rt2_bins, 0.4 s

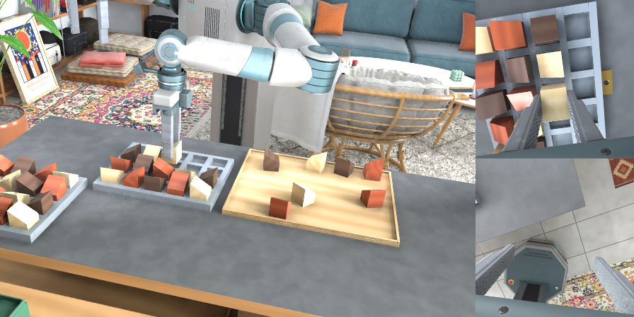R 514 -93 257, 0 0 -100, 0 -100 0, 128. L 587 331 67, 0 0 -100, -89 -45 1, 39. Base. Camera 1329 1114 620, -70 -54 -47, -64 77 7

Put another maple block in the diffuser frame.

0 128 128 128 128 128 128 0 128 128 115 128 128 128 202 128 128 128
